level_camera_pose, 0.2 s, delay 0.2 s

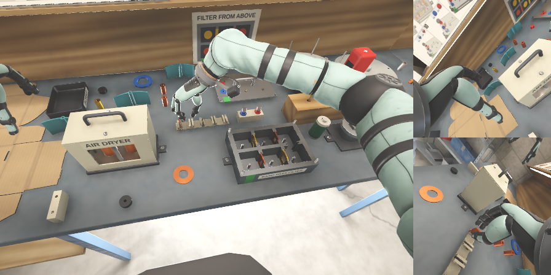R -41 420 387, -1 100 0, -98 -1 -19, 14, tips 13 26 104, 20 52 105, 6 53 105. L -327 275 262, 0 100 0, 17 0 -98, 81, tips 13 10 103, 18 -89 104, 3 -90 105. Base. Head -10 46. Camera 1350, 2 81 59, 100 -3 0
R490605347499600500402499481014t500500500i500500500m500500500 L418569316500600500517500402081t500500500i500500500m500500500 B500500500 E500500

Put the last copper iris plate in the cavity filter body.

R482609352500600500402500482014
